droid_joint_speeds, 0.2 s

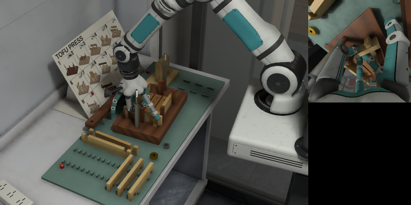R joints 5 41 103 -1 45 89, 554 -43 857, -15 0 -99, -5 -100 1, 13, tips 0 -16 146, 89 -29 145, 8 11 146, -8 11 145, -97 -32 142. Torso joints 701. Base. Camera 10 1234 1960, 28 -74 -61, -94 -35 0

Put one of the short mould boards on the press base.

[0.01, -0.07, 0.01, 0.00, 0.06, -0.01, 0.86, 0.000, -0.014, 0.001, 0.008, -0.003, -0.003, 0.009, 0.011, 0.000, -0.006, 0.011, 0.001, -0.010, -0.005, -0.009, 0.001, 0.000, 0.000, 0.00]
